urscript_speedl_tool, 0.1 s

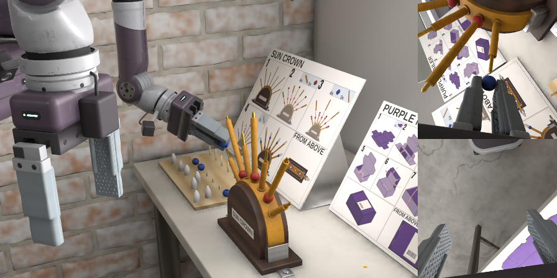R -138 243 503, 0 100 0, 38 0 92, 94. L 9 397 1104, 82 45 -37, -20 81 55, 16. Base. Camera 1317, -2 34 94, 100 5 0

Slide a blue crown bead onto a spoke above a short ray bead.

speedl(in_tool([0.000, 0.000, 0.000, 0.00, 0.00, 0.00]), a=5) # right
rq_move(0) # right
speedl(in_tool([0.017, 0.000, 0.025, 0.00, 0.00, 0.00]), a=5) # left
rq_move(222) # left
set_base([0.000, 0.000, 0.00])
